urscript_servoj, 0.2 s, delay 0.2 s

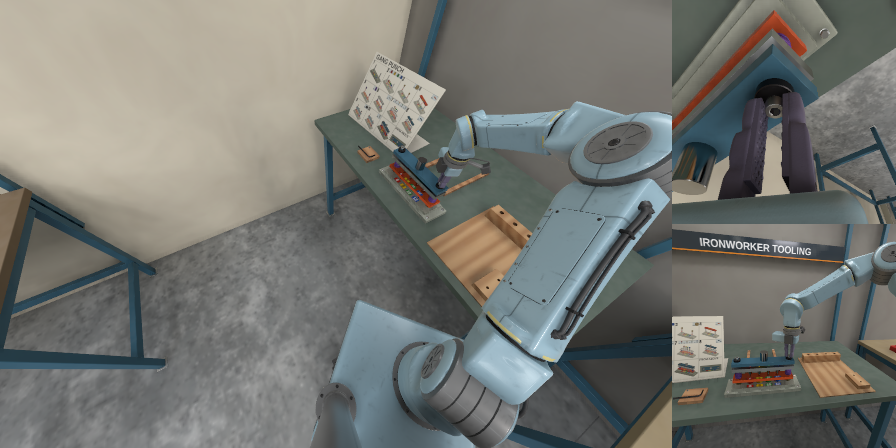R joints 19 47 42 90 -54 67 -93, 619 66 149, -1 0 -100, -95 -32 1, 12. Torso joints 582. Camera 5 209 700, 51 20 -84, 36 -93 0
servoj([0.3234, 0.8243, 0.7284, 1.5685, -0.9395, 1.1730, -1.6267])
rq_move(213)
set_torso([0.582])

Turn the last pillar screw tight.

servoj([0.2294, 0.7798, 0.5777, 1.5640, -0.8001, 1.1184, -0.8267])
rq_move(255)
